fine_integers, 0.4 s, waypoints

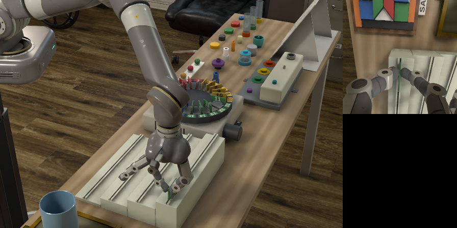R 592 -408 152, 0 0 -100, -93 36 0, 1, tips 0 -13 176, 30 124 157, 0 10 179, -30 121 160. Base. Camera 678 -1537 1104, -6 84 -54, 100 7 0
59187,-40805,15205,-17724,25880,-15,59,0,-1345,17609,3034,12422,15715,0,1044,17857,-3034,12092,16036,0,0,0

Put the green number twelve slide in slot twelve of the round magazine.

59204,-40498,16383,-17724,25879,-14,0,0,-295,17081,3034,11421,16506,0,-703,16933,-3034,11393,16553,-9,0,0
